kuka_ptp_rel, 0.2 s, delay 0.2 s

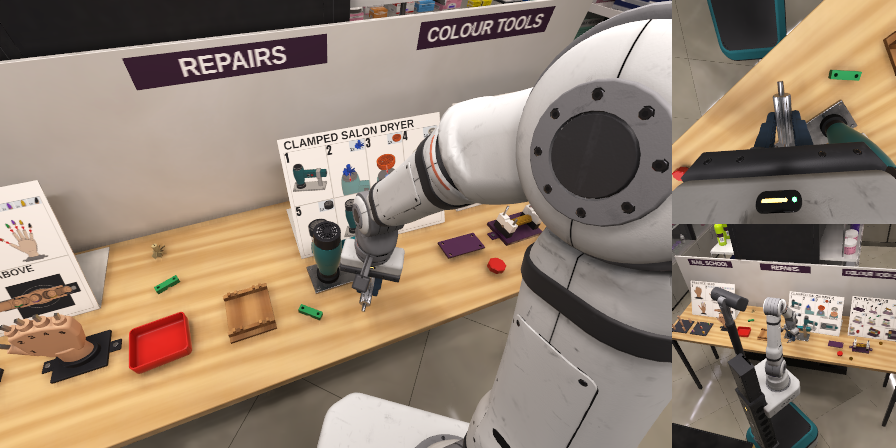R joints -33 10 134 1 36 31, 355 192 93, -1 0 -100, -1 100 0, 22. Torso joints 479. Base. Camera 0 169 669, 66 17 -74, 25 -97 0

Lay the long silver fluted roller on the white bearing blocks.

PTP_REL {A1 7.91, A2 1.20, A3 -2.54, A4 0.16, A5 1.40, A6 -1.81}
GRIP(10.7)
